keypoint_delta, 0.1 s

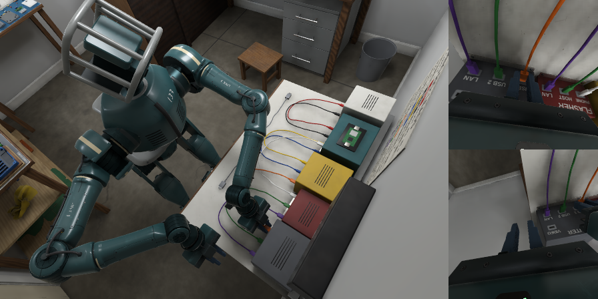R -151 860 93, 40 88 -26, 58 -3 81, 19. L 3 936 198, 38 89 -27, 59 0 81, 15. Base. Camera 982, -14 86 48, 99 15 0

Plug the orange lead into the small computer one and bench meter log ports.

R500500500 L506500496492500487509500511 B500500500
